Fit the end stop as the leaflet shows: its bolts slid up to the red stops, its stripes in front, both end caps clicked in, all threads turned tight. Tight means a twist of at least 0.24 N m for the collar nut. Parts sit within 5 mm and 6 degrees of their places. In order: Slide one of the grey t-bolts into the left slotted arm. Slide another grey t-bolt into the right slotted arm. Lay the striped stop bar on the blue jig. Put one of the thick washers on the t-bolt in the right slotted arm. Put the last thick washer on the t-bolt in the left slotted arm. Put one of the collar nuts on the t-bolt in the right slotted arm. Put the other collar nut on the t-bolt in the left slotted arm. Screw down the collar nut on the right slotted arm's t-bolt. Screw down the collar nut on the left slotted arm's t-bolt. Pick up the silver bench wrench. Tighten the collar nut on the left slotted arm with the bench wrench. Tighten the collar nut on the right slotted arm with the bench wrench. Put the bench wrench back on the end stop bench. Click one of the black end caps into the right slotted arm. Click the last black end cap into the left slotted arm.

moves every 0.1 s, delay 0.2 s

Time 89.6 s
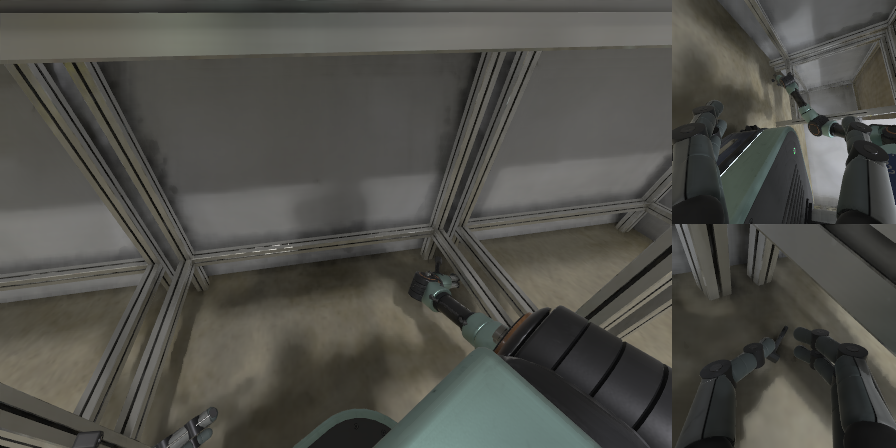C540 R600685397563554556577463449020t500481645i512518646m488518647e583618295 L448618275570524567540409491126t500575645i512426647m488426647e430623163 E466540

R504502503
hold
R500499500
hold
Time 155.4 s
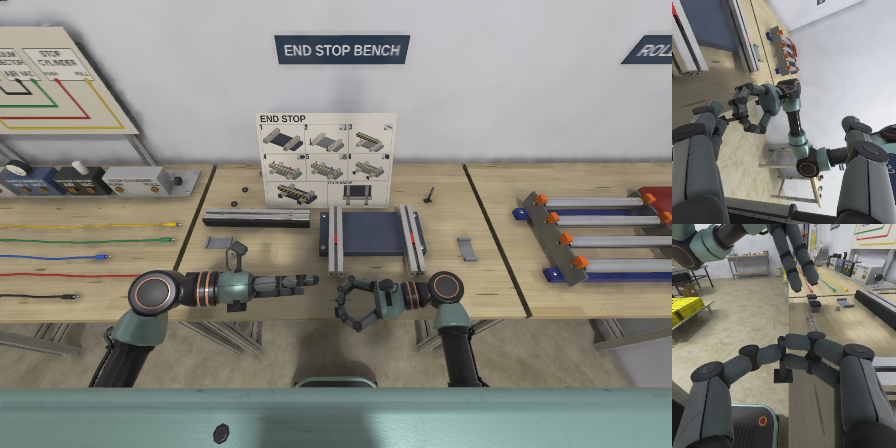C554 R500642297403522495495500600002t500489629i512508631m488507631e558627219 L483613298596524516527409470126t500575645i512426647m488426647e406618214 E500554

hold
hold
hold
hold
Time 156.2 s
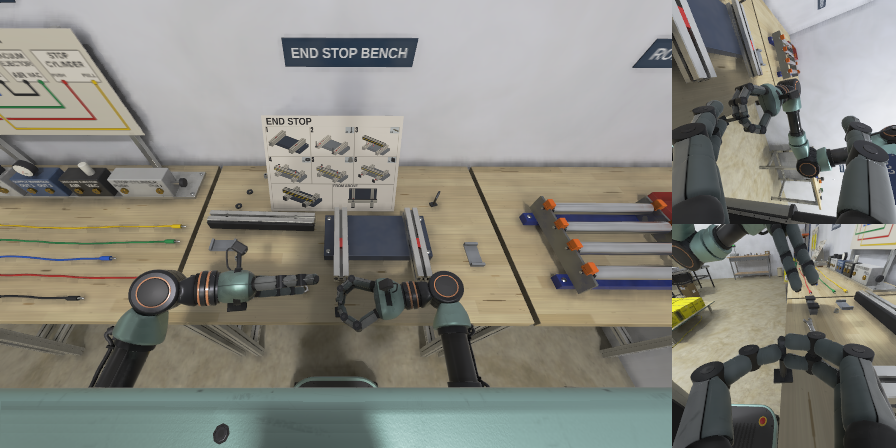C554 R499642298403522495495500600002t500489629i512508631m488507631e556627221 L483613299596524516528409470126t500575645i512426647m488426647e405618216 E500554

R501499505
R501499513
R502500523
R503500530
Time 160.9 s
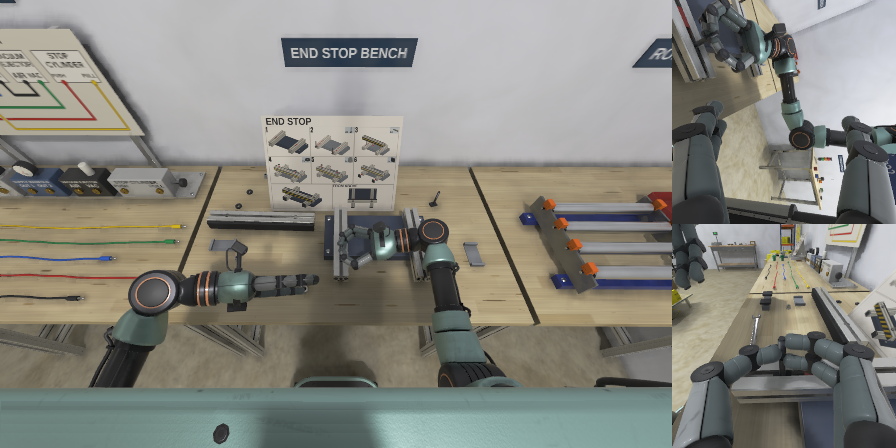C554 R500643336404527502501496600001t500489629i512508631m488507631e557627256 L483613299596524516528409470126t500575645i512426647m488426647e405618215 E500554

hold
R500499500
R501499501
R501499503
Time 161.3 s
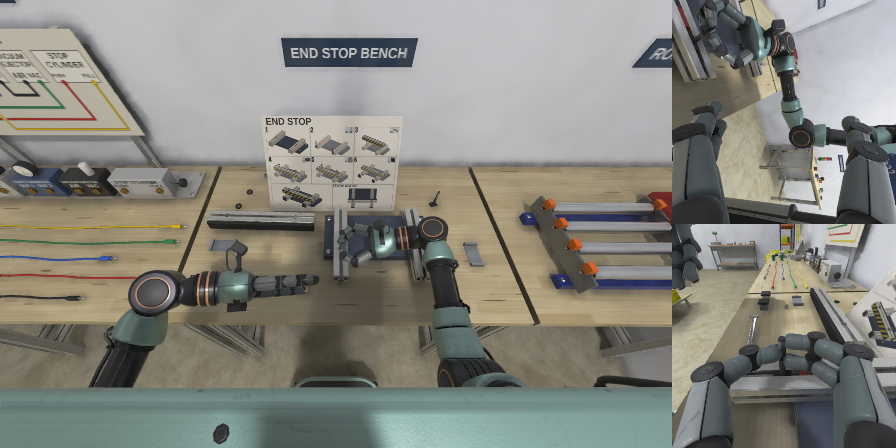C554 R500643337404527503502496600001t500489629i512508631m488507630e557627256 L483613299596524516528409470126t500575645i512426647m488426647e405618216 E500554

R500499504
R500499504
R500499503
R501499504
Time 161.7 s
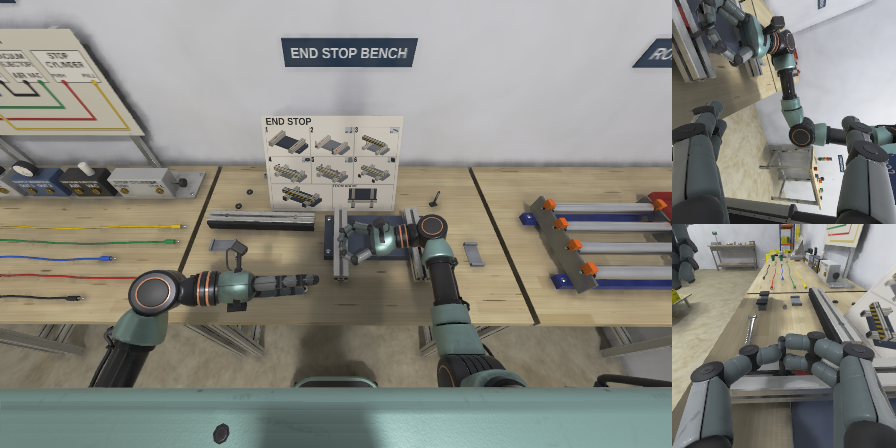C554 R500643339404527503502496600001t500489629i512508631m488507630e557626258 L483613299596524516528409470126t500575645i512426647m488426647e405618215 E500554

R500499504
R500499504
R500498504
R501499499
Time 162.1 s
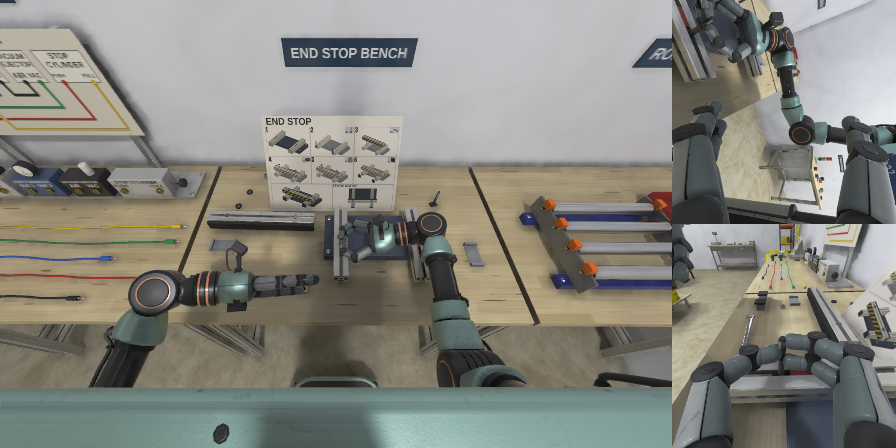C554 R500643341404527502501496600001t500488629i512508631m488505630e557626260 L483613299596524516528409470126t500575645i512426647m488426647e405618216 E500554

hold
hold
R500499499
hold
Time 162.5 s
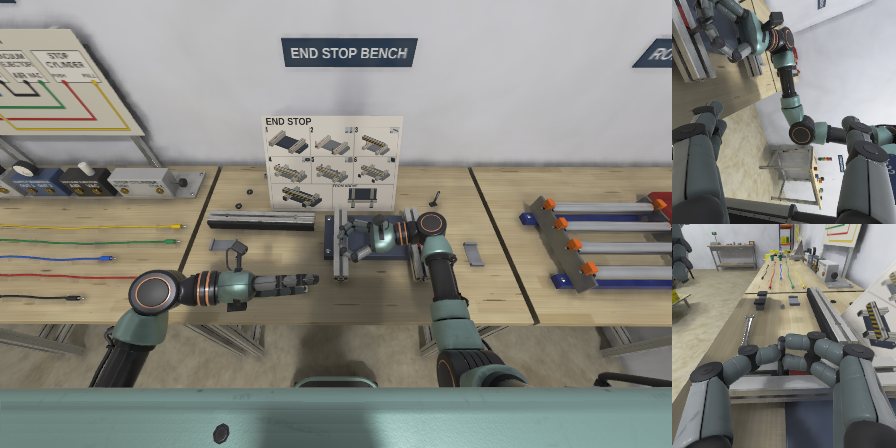C554 R500643341404527503502496600001t500488629i512508631m488506630e557626259 L483613299596524516528409470126t500575645i512426647m488426647e405618216 E500554

hold
Rt500507496i500494497m500496498
R500499499499500500500t500502499i500498499m500499499
Rt500499500i500501500m500501500
R501498499501500500500t500498500i500502500m500502500
R506496499t500497500i500503499m500504500
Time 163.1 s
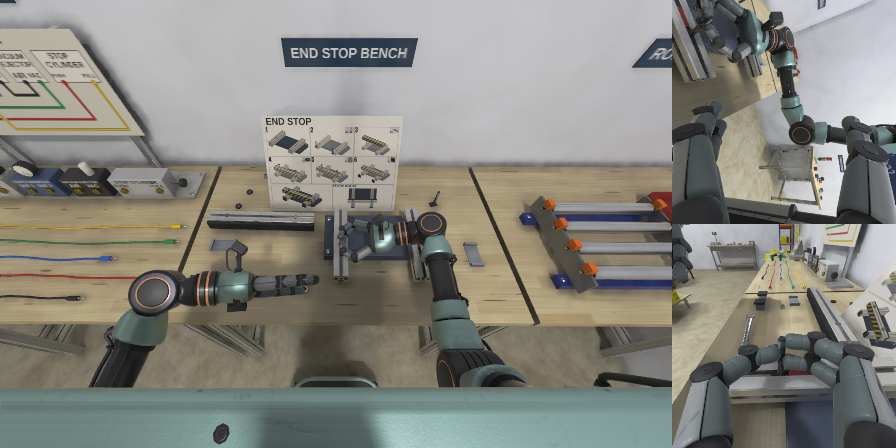C554 R500643340404527502502497600003t500487629i512509631m488506630e557626259 L483613299596524516528409470126t500575645i512426647m488426647e405618216 E500554

R512494499t500496500i500504499m500505500
R520491500t500489500i500511499m500513500
R528489502500502500500t500492500i500510500
R537488509500509501500t500496500
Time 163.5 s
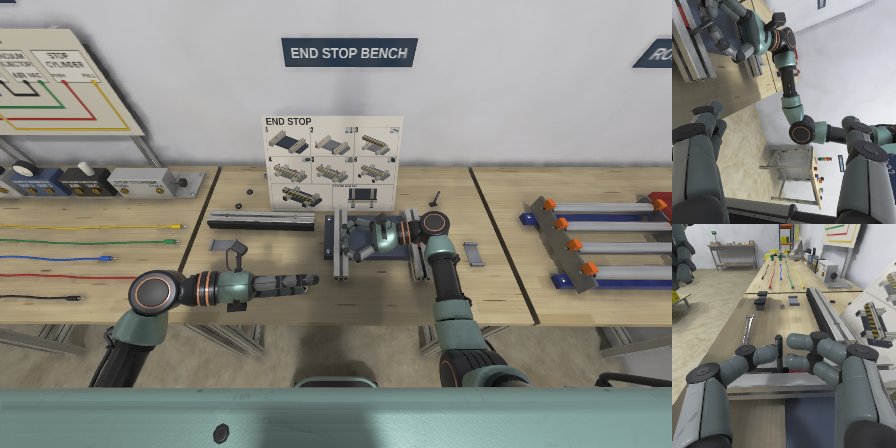C554 R504641340404527503502496600010t500484629i512512631m488510630e561626259 L483613299596524516528409470126t500575645i512426647m488426647e405618216 E500554

R543490516499516501500
R547493520499520501500
R549496522500521502500
R549499523500522502500
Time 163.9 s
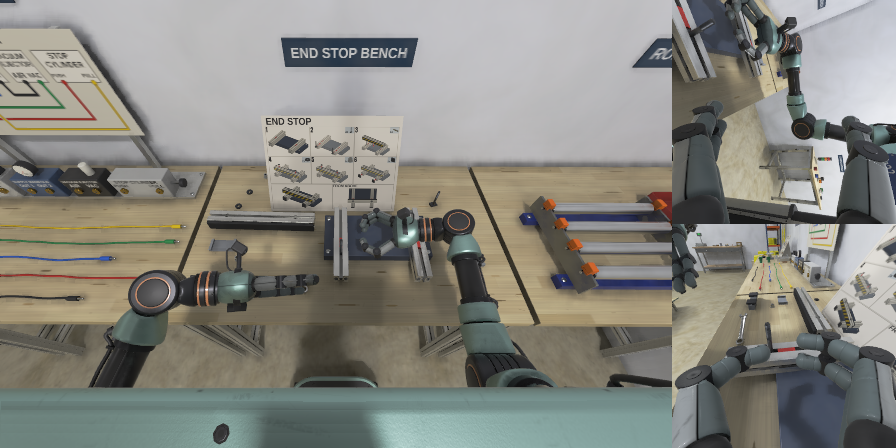C554 R522637347406527521521497598025t500478629i512521631m488520630e575625256 L483613299596524516528409470126t500575645i512426647m488426647e405618215 E500554

R548502523500522501500
R548504524500522501500
R548506524500522501500
R547507523500521501500
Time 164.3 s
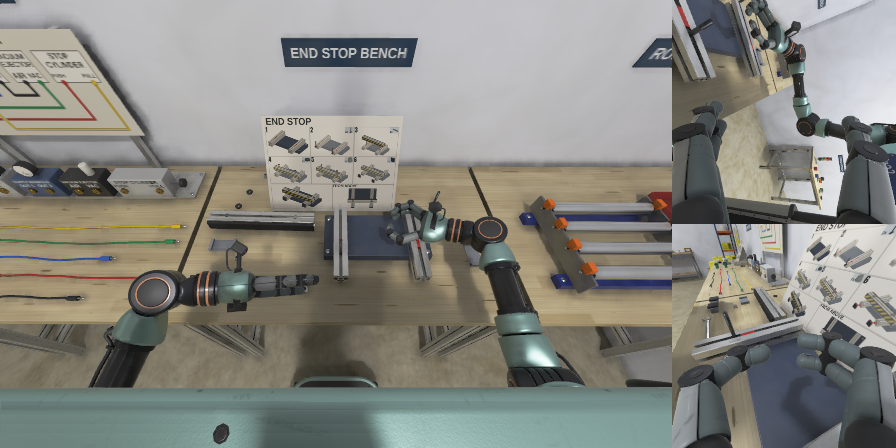C554 R542638358416525548549498587025t500478629i512521631m488520630e589622250 L483613299596524516528409470126t500575645i512426647m488426647e405618216 E500554

R547510522500521501500
R546511523501522501500
R545513523501522501500
R546516523501521501500
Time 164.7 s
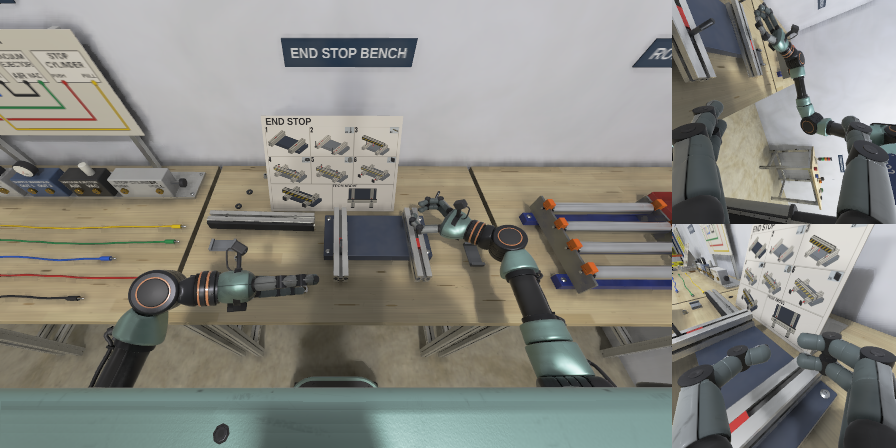C554 R562642368433524571573499569025t500478629i512521631m488520630e595619248 L483613299596524516528409470126t500575645i512426647m488426647e405618216 E500554

R544517523500520501500
R539517521500519501500
R533517517500516500500
R524513512501512500500
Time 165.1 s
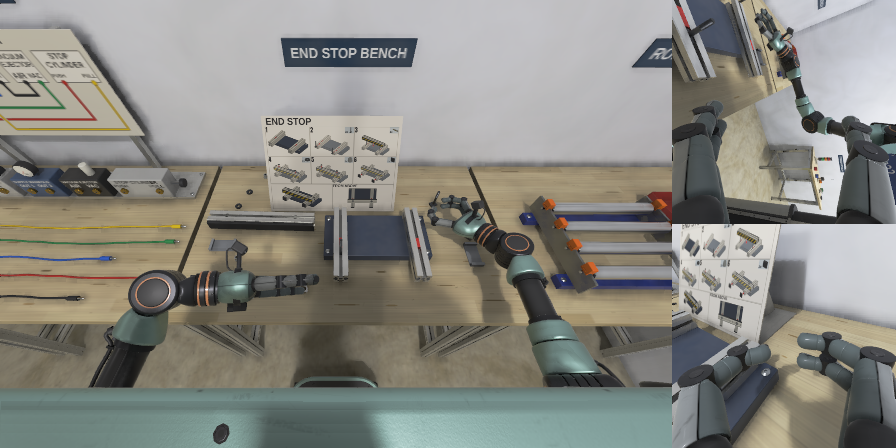C554 R581649378456523587589501546025t500478629i512521631m488520630e595618251 L483613299596524516528409470126t500575645i512426647m488426647e405618216 E500554

R514508507501508500500
R506503503500504500500
hold
hold
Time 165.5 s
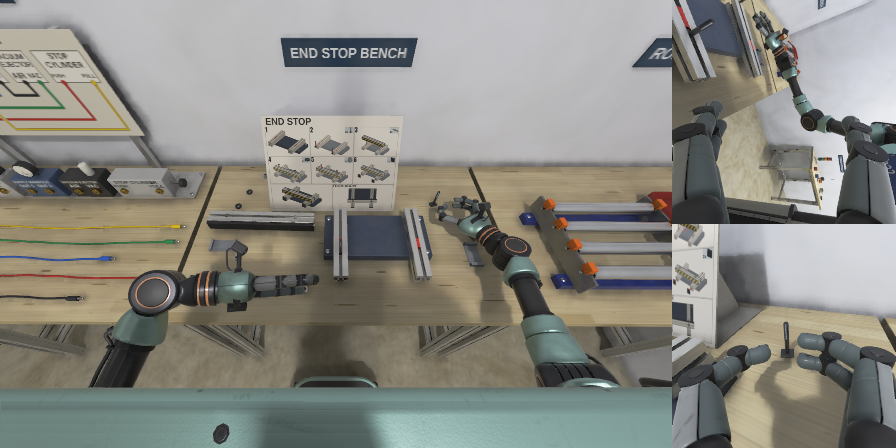C554 R589653382467522592594501534025t500478629i512521631m488520630e593619253 L483613299596524516528409470126t500575645i512426647m488426647e405618215 E500554

hold
hold
hold
hold
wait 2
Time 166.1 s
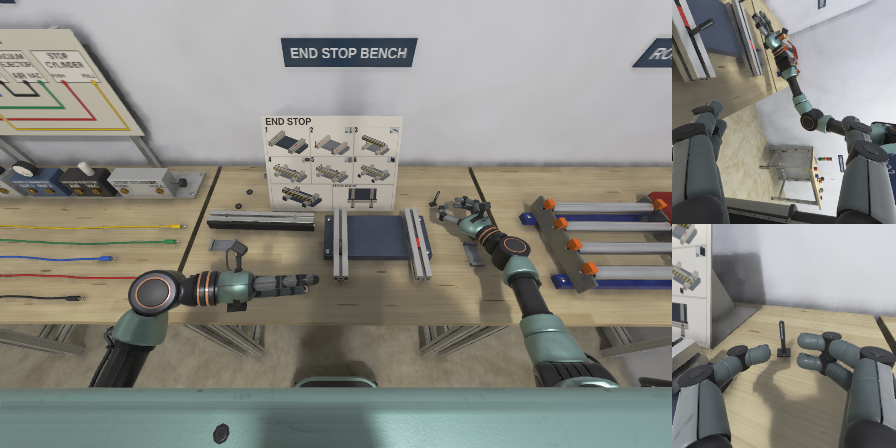C554 R588653382467523592594500534025t500478629i512521631m488520630e593619253 L483613299596524516528409470126t500575645i512426647m488426647e405618216 E500554

R499499499
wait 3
R498500503
R496502509
R492505518
R490508524501500499500
R490507524
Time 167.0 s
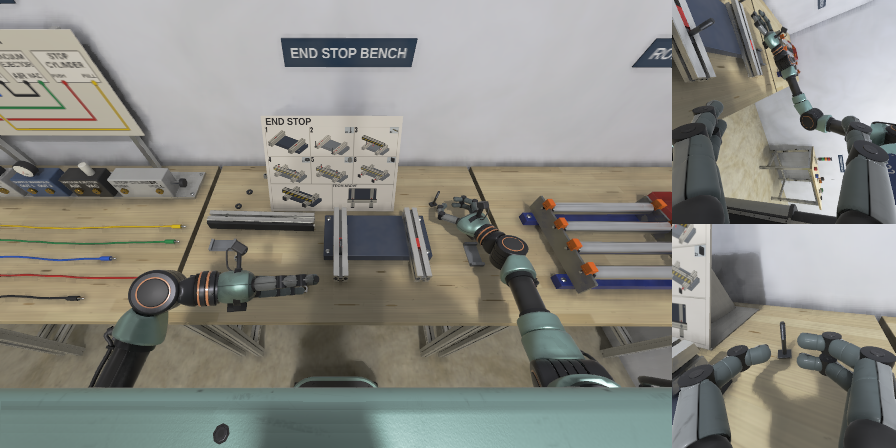C554 R587654385467522592594500534025t500478629i512521631m488520630e591619258 L483613299596524516528409470126t500575645i512426647m488426647e405618216 E500554

R492505519
R494503514
R496502510
hold
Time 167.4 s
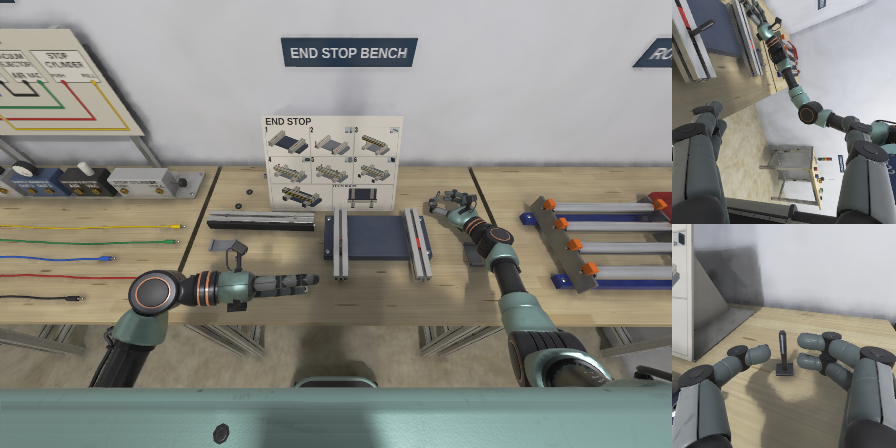C554 R584657394467522592594499534025t500478629i512521631m488520630e585617268 L483613299596524516528409470126t500575645i512426647m488426647e405618215 E500554

R499499501
hold
hold
hold
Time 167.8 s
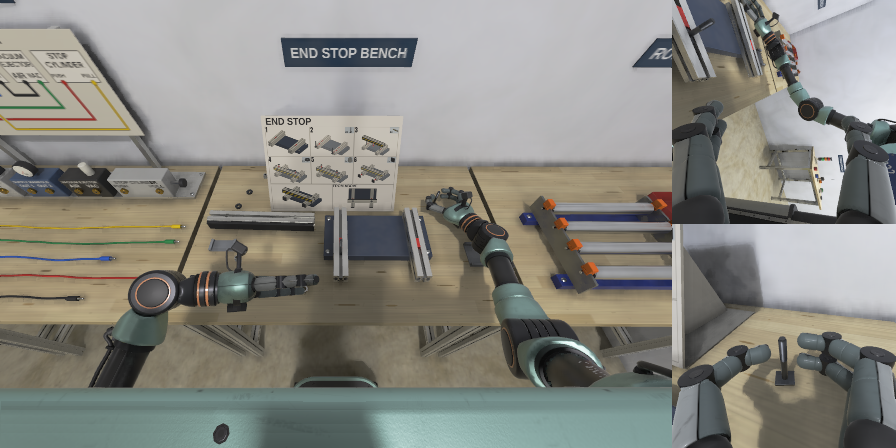C554 R583657397467522592594499534025t500478629i512521631m488520630e584617270 L483613299596524516528409470126t500575645i512426647m488426647e405618215 E500554

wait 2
Rt500506500i500495500m500496500
hold
Ri500495500m500496500
Rt500503500i500495500m500496500
Rt500502500i500495500m500496500
Rt500502500i500495500m500496501
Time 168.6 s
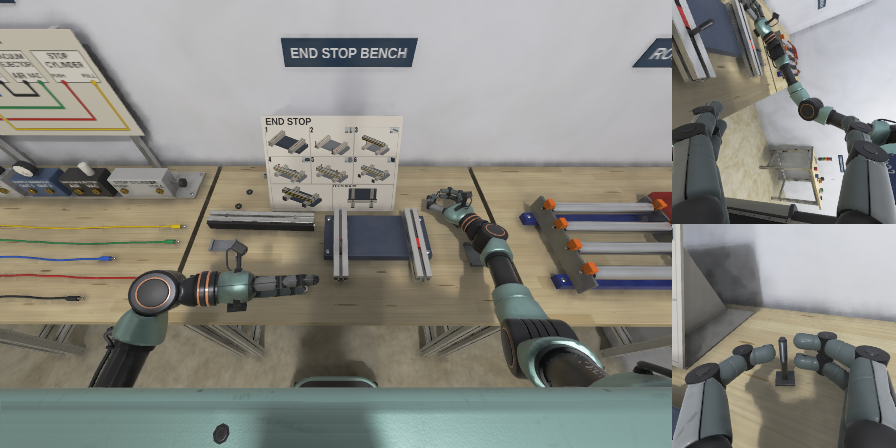C554 R583657397467522592594499534015t500484629i512516631m488516630e584617270 L483613299596524516528409470126t500575645i512426647m488426647e405618215 E500554

Rt500503500i500495500m500496501
Rt500504500i500495500m500495500
Rt500504500i500495500m500495500
Rt500504500i500495500m500495500
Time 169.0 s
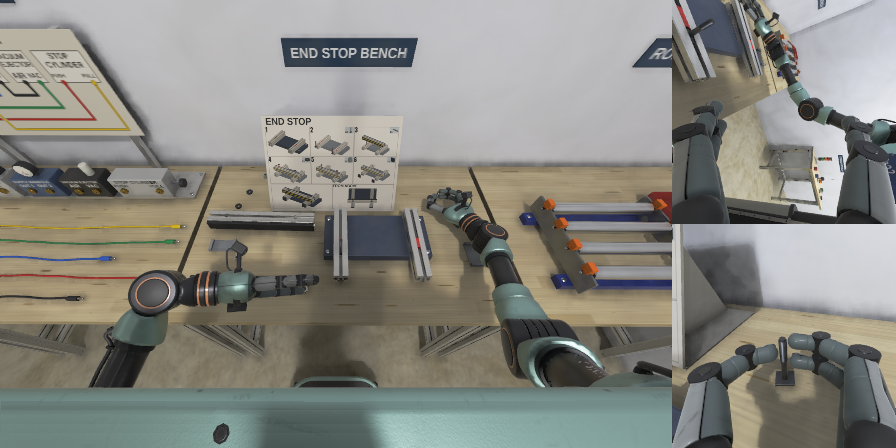C554 R583657397467522592594499534007t500487630i512510631m488511631e584617270 L483613299596524516528409470126t500575645i512426647m488426647e405618215 E500554

Rt500499500i500500499m500495500
Rt500502498i500497498m500499499
Rt500505496i500495496m500497497
Rt500510494i500493496m500495496
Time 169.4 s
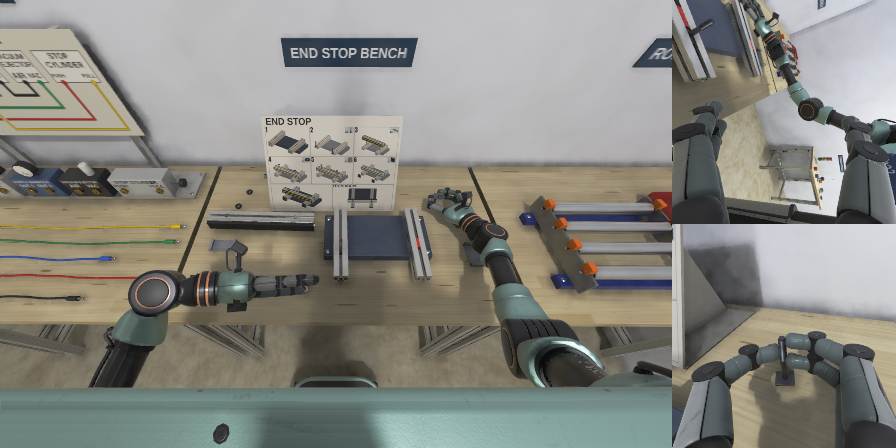C554 R583657397467522592594499534004t500487630i512509631m488508631e584617270 L483613299596524516528409470126t500575645i512426647m488426647e405618215 E500554

Ri500493496m500494496
hold
Ri500492496m500493496
hold
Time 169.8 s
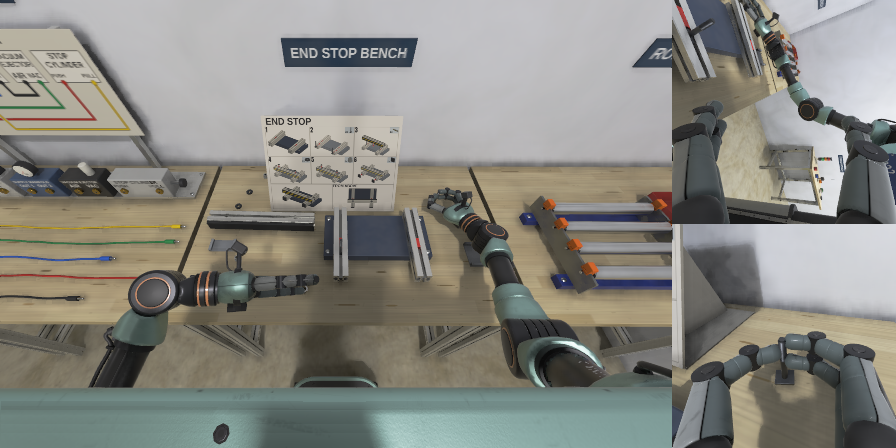C554 R583657397467522592594499534002t500489629i512508630m488508630e584617270 L483613299596524516528409470126t500575645i512426647m488426647e405618215 E500554

hold
R499492499
R499485497500499500500
R496476487500495500500
R493469475500489500500
R489468461500484500500
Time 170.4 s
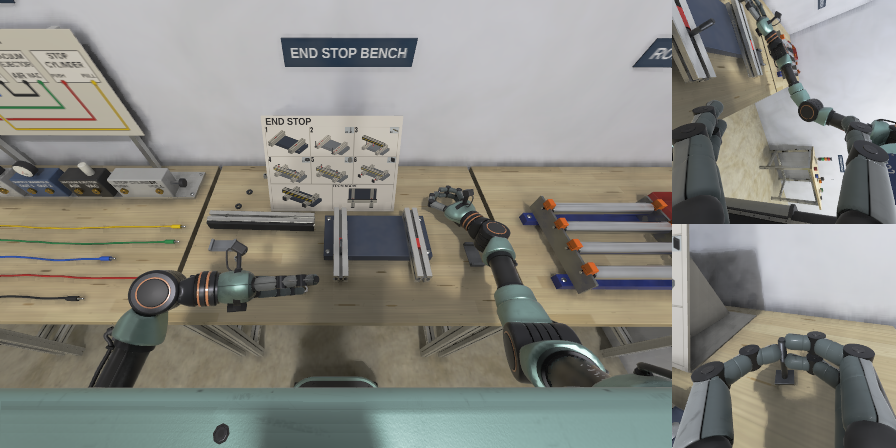C554 R582651393463522590592499538002t500489629i512508630m488508630e587617267 L483613299596524516528409470126t500575645i512426647m488426647e405618215 E500554

R487471453500480500500
R484475449500478501500
R484478450501477501500
R483480448501476501500
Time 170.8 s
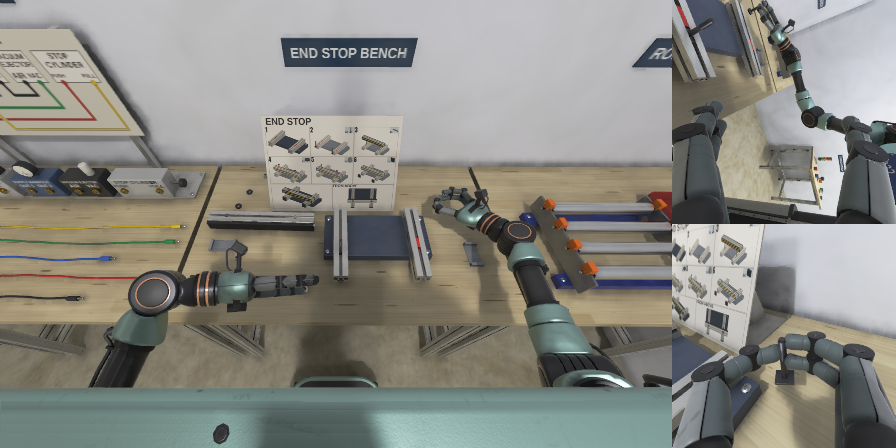C554 R575640375440523577579500562002t500489629i512508630m488508630e598616253 L483613299596524516528409470126t500575645i512426647m488426647e404618216 E500554

R484481447500476500500
R484483447500477500500
R483485447501476501500
R482488446501476501500
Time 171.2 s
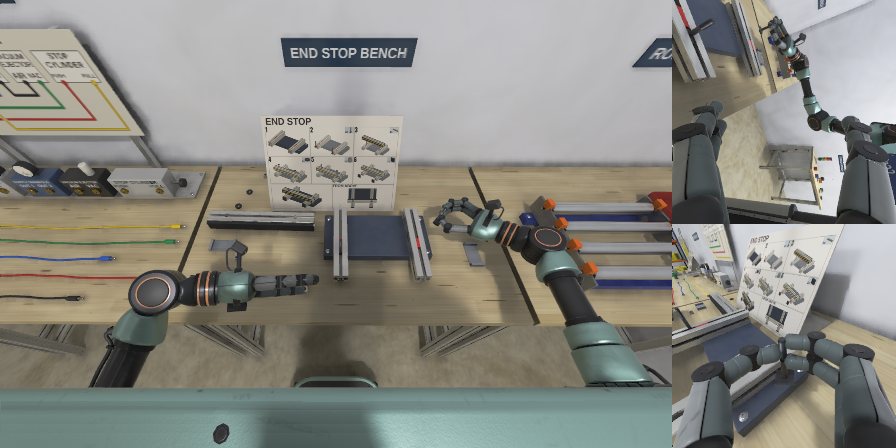C554 R569634355421523556558500581002t500489629i512508630m488508630e609610244 L483613299596524516528409470126t500575645i512426647m488426647e405618216 E500554

R483490447501476501500
R483492447500476501500
R482494446500475501500
R483498450501477500500
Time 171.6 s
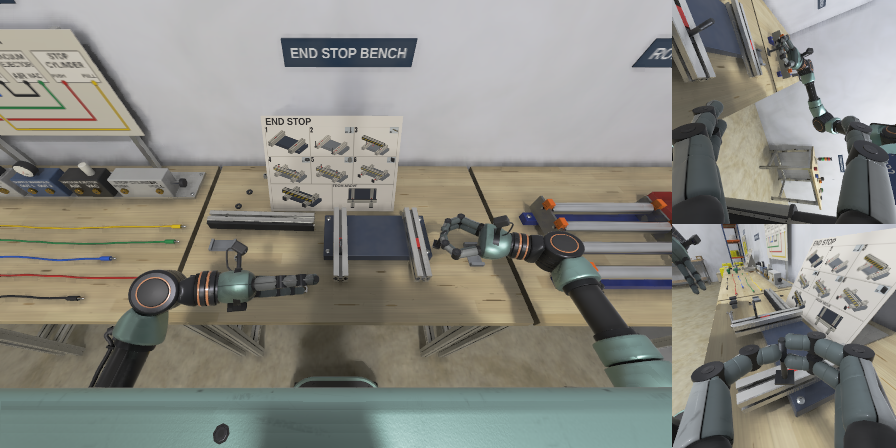C554 R561630330405522523524500597002t500489629i512508630m488508630e614605238 L483613299596524516528409470126t500575645i512426647m488426647e405618216 E500554

R485500456501480500500
R489501468500485501500
R493501479500490501500
R497500490
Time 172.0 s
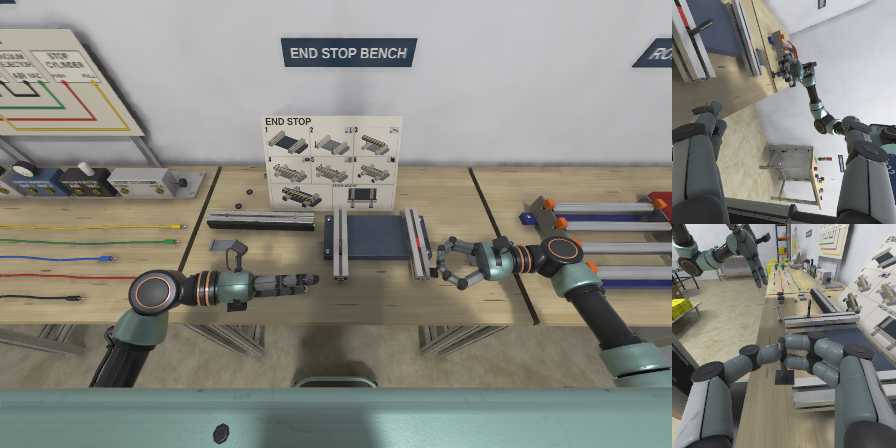C554 R555630315402522501501500600002t500489629i512508630m488508630e614606235 L483613299596524516528409470126t500575645i512426647m488426647e405618216 E500554

hold
hold
R499499499
R499498499
R499494499e500495500 L499494499e500495500
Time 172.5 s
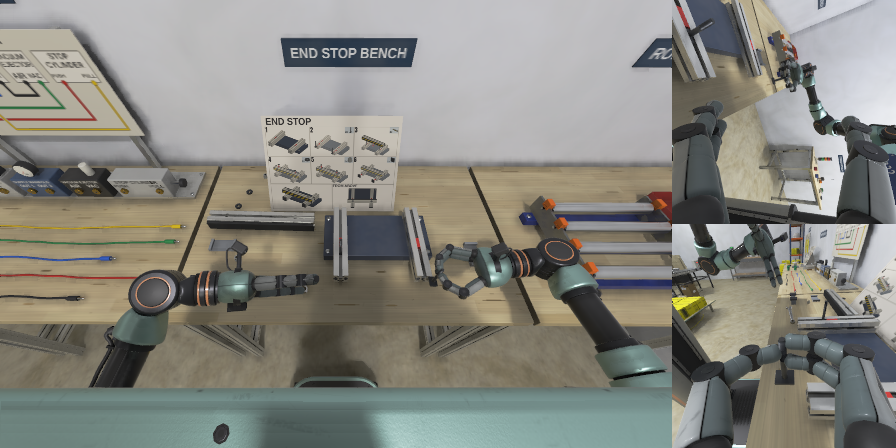C554 R555630312402522497497500600002t500489629i512508630m488508630e614606235 L483613299596524516528409470126t500575645i512426647m488426647e405618216 E500554

R500486499e500487501 L499486499e500487500
R500480499e499481501 L500480499e501481500
R500480499e499481500 L500480498e501480499
R499485499e499486500 L499485498e501485499
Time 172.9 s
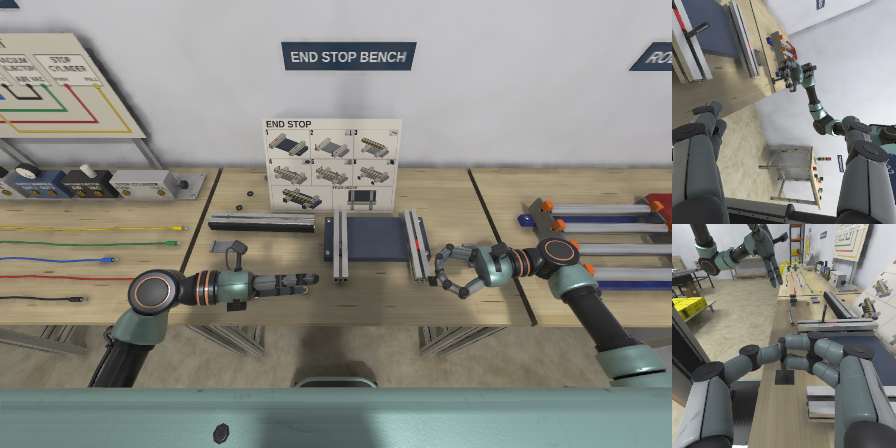C554 R555630312402522497497500600002t500489629i512508630m488508630e614607235 L483613299596524516528409470126t500575645i512426647m488426647e404619216 E500554

L499493499
hold
R500499499
hold
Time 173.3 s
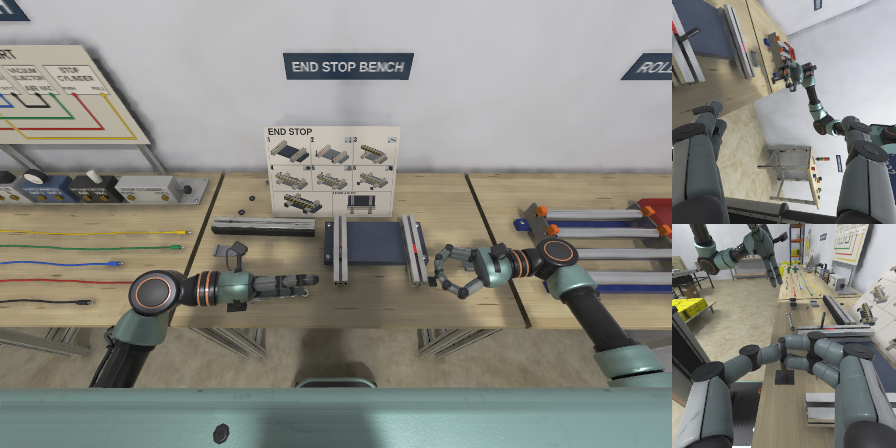C554 R555630312402522497497500600002t500489629i512508630m488508630e613606235 L483613299596524516528409470126t500575645i512426647m488426647e405618216 E500554

hold
R499504498
R499510498
R499521499
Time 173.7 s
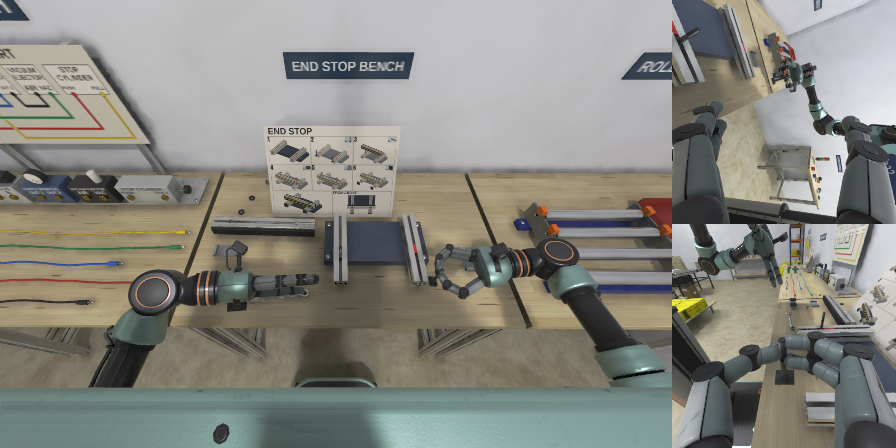C554 R555632312402522497497500600002t500489629i512508630m488508630e613606235 L483613299596524516528409470126t500575645i512426647m488426647e404618216 E500554

R500530499
R499536499500500499500
R499534499
R499525499
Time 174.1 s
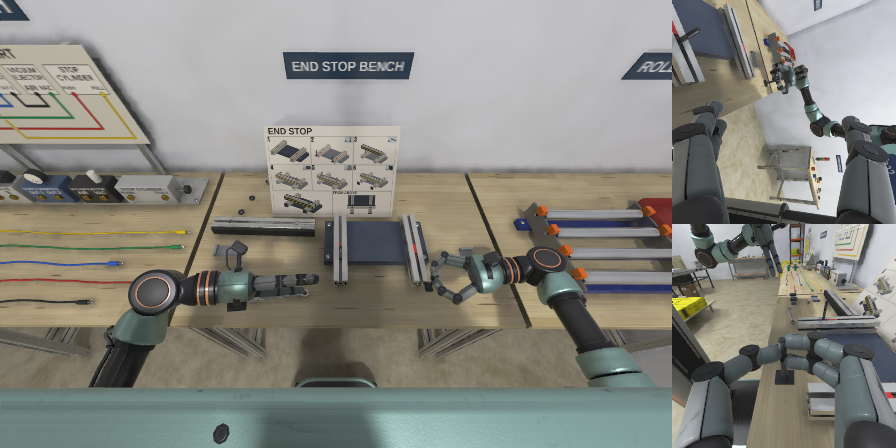C554 R554644312402522497497500600002t500489629i512508630m488508630e607612236 L483613299596524516528409470126t500575645i512426647m488426647e404618216 E500554

R500516498
R500507498
hold
hold
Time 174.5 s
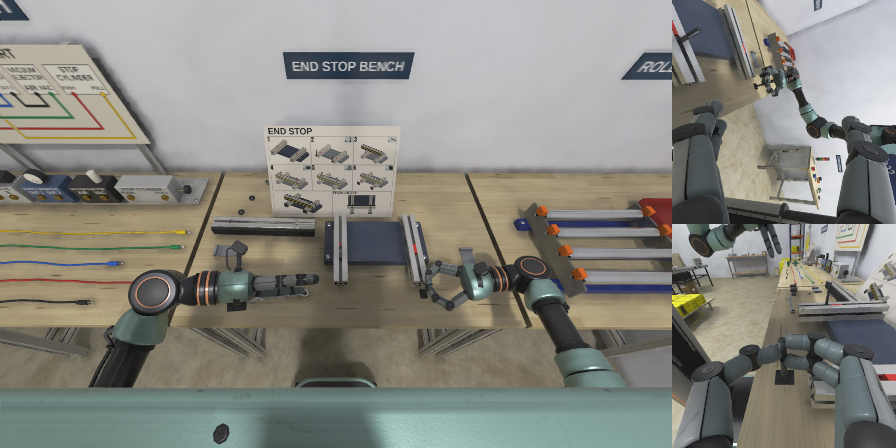C554 R555650312403522497497500600002t500489629i512508630m488508630e602615238 L483613299596524516528409470126t500575645i512426647m488426647e405618216 E500554

hold
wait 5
R500499503
R500500506500499499500
R500500508500499498500
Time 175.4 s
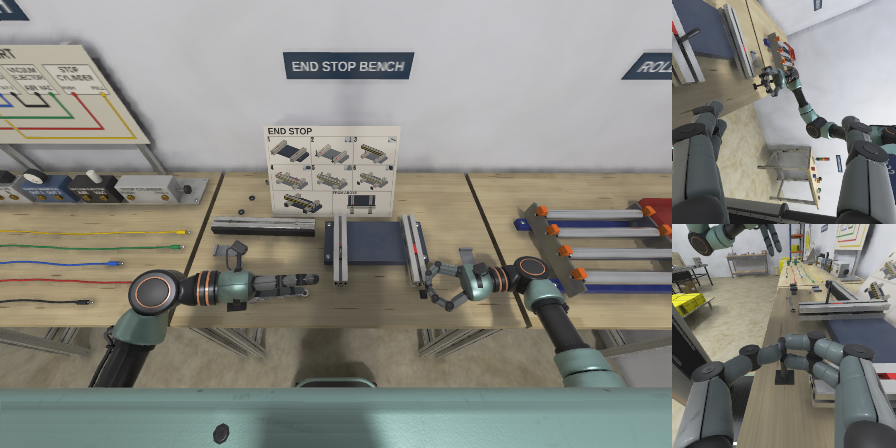C554 R555651313403523497497500600002t500489629i512508630m488508630e602615238 L483613299596524516528409470126t500575645i512426647m488426647e405618216 E500554

R500500509
R500499509
R499499507500500499500
R499499506
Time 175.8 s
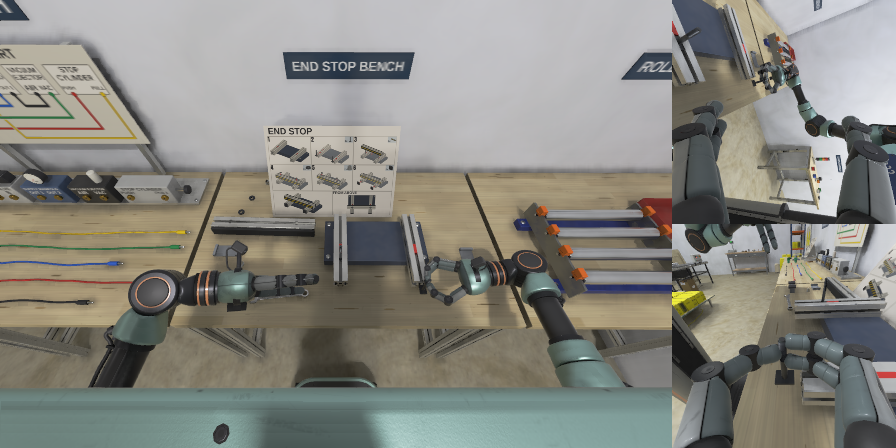C554 R555651316403524496496500600002t500489629i512508630m488508630e601616242 L483613299596524516528409470126t500575645i512426647m488426647e405618216 E500554

R500499505
R500499505
R500499504
hold
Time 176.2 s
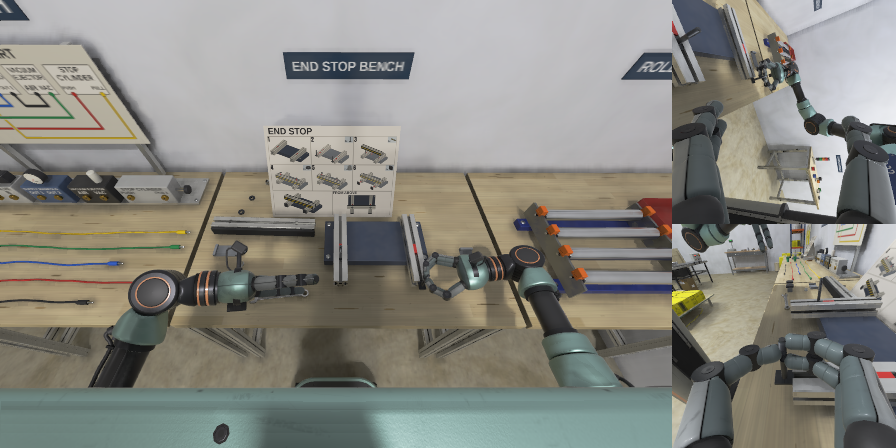C554 R555651319403525496496500600002t500489629i512508631m488508630e599617245 L483613299596524516528409470126t500575645i512426647m488426647e404618216 E500554

hold
R500499499
hold
hold
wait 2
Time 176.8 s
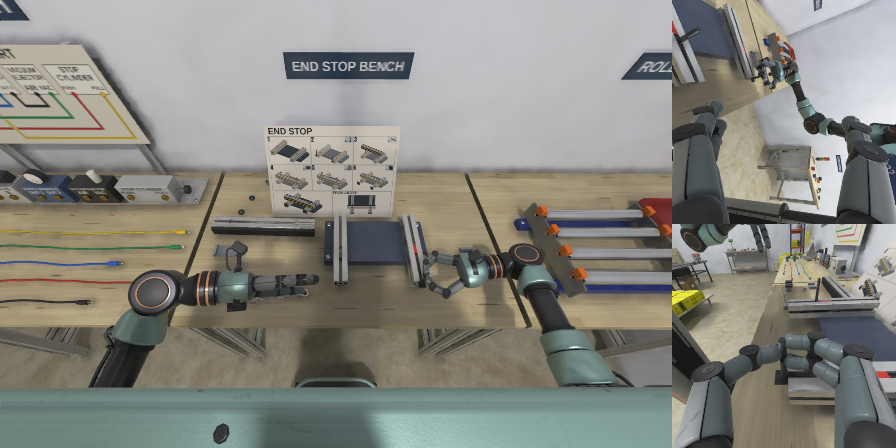C554 R555651319403525496496500600002t500489629i512508631m488508630e599617245 L483613299596524516528409470126t500575645i512426647m488426647e404618216 E500554

R499499502
R499499506
R500499510
R500499513
R499499514
R499499515
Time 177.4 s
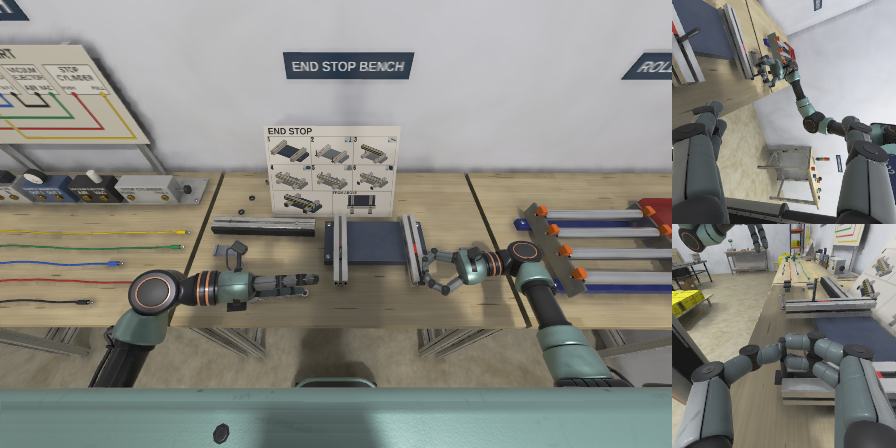C554 R555651323403525496496500600002t500489629i512508631m488508630e597617250 L483613299596524516528409470126t500575645i512426647m488426647e405618216 E500554

R500499515
R500498514
R500499514
R500499514
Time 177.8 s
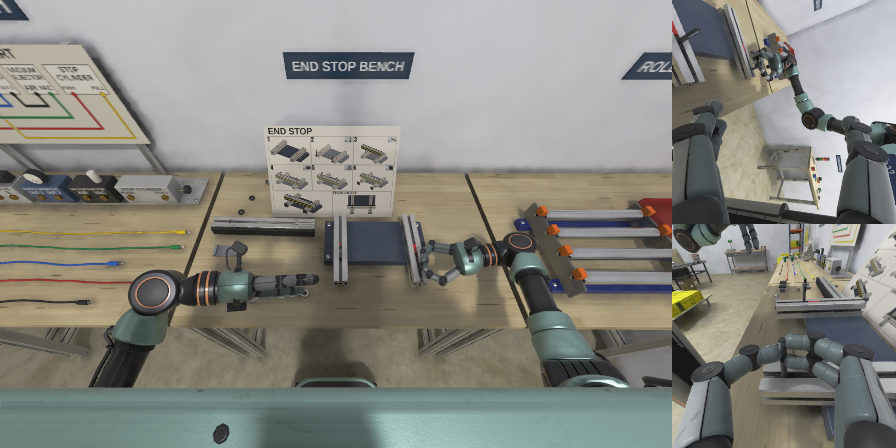C554 R555651329403525496496500600002t500489629i512508631m488508630e595617257 L483613299596524516528409470126t500575645i512426647m488426647e404618216 E500554

R499499514
R499499512
R500498508
R500499503
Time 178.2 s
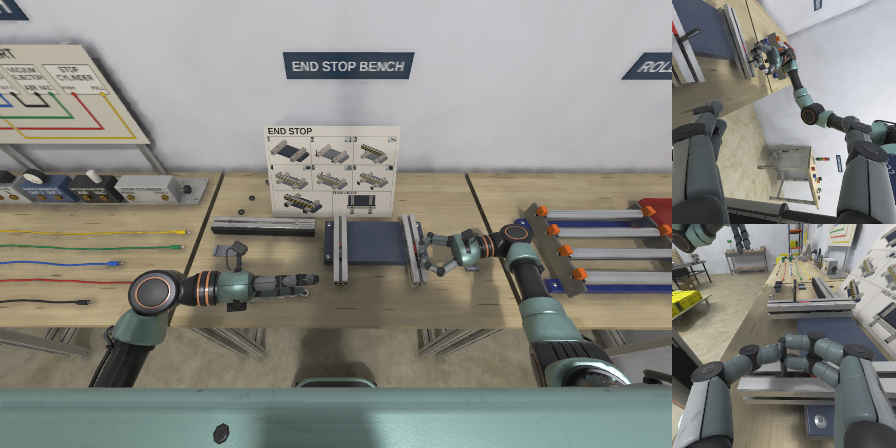C554 R555651336403525496496500600002t500489629i512508631m488508630e592616263 L483613299596524516528409470126t500575645i512426647m488426647e404618216 E500554

R500499500501500500500
hold
hold
R500499500
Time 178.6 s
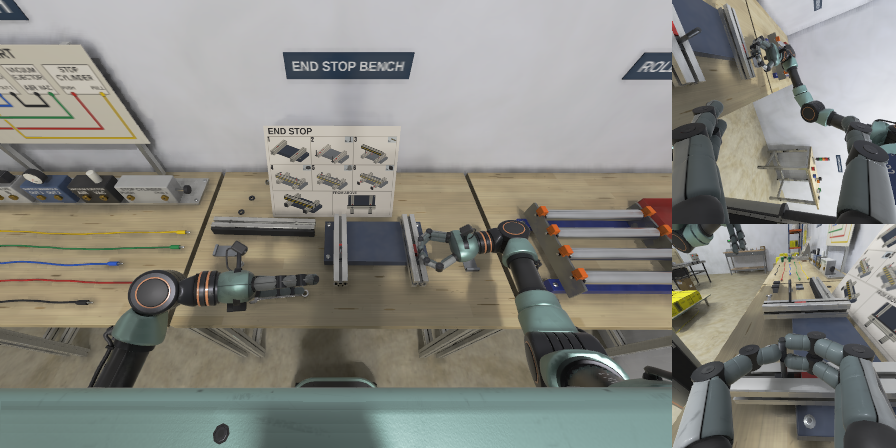C554 R555651337403525496496499600002t500489629i512508631m488508630e592616265 L483613299596524516528409470126t500575645i512426647m488426647e404618216 E500554

R500499501
R499499503
R499499503
R499498504
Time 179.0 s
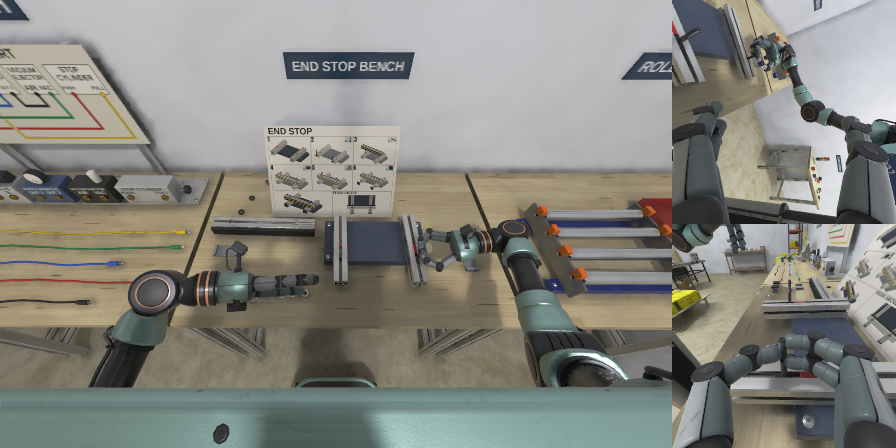C554 R555651337403525496496499600002t500489629i512508631m488508630e592616266 L483613299596524516528409470126t500575645i512426647m488426647e404618216 E500554

R500498504
R500499504
R500499504
R500498504
